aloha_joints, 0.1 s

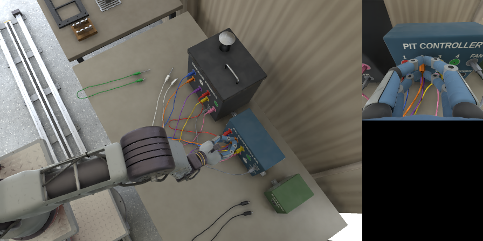R joints 12 71 103 -15 -63 91, 839 -92 135, 93 4 -36, 4 -100 1, 0, tips 19 -4 146, 18 7 146, -18 8 147, -18 -10 147. Torso joints 615. Base. Camera 538 -224 1175, 15 29 -95, 88 -47 0
[0.206, 1.239, 1.797, -0.257, -1.096, 1.592, 0.00, 0.019, -0.004, 0.146, 0.018, 0.007, 0.146, -0.018, 0.008, 0.147, -0.018, -0.010, 0.147, 0.615, 0.000, 0.000, 0.000]

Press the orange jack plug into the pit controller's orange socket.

[0.205, 1.248, 1.786, -0.255, -1.115, 1.591, 0.00, 0.019, 0.003, 0.143, 0.018, -0.004, 0.141, -0.018, -0.006, 0.142, -0.018, 0.003, 0.142, 0.614, 0.000, 0.000, 0.000]
